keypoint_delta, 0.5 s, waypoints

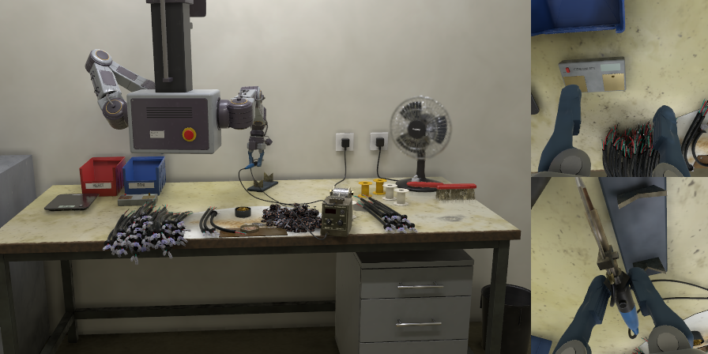R -50 550 2576, -7 99 -15, 91 0 -41, 18. L -459 448 2367, 0 100 0, 96 0 -28, 72. Base. Camera 653, 0 23 97, 100 1 0

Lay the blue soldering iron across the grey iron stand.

R477530507515500492482501507 L500500500 B500500500
